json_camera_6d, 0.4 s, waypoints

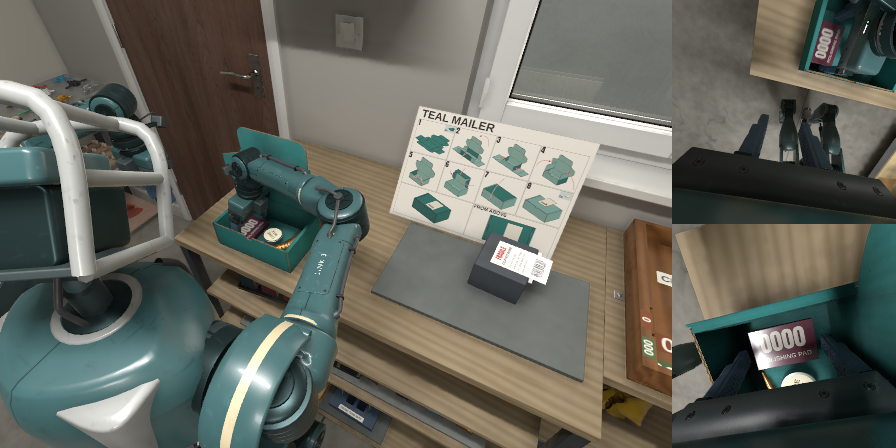R -230 0 975, -16 66 74, 48 -60 64, 98. L -384 -63 797, 8 73 68, 88 27 -39, 43. Base. Camera 701, -2 -73 -69
{"right": {"position": [-0.230, 0.000, 0.975], "rotation": [-0.866, -0.450, 0.219, 0.475, -0.603, 0.640], "gripper": 0.098}, "left": {"position": [-0.384, -0.063, 0.797], "rotation": [0.474, -0.631, 0.614, 0.877, 0.274, -0.395], "gripper": 0.043}, "base": [0.000, 0.000, 0.000]}

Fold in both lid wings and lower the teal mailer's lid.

{"right": {"position": [-0.227, -0.048, 0.923], "rotation": [-0.865, -0.450, 0.220, 0.476, -0.603, 0.640], "gripper": 0.080}, "left": {"position": [-0.405, -0.101, 0.858], "rotation": [0.725, -0.624, 0.291, 0.611, 0.389, -0.689], "gripper": 0.056}, "base": [0.000, 0.000, 0.000]}
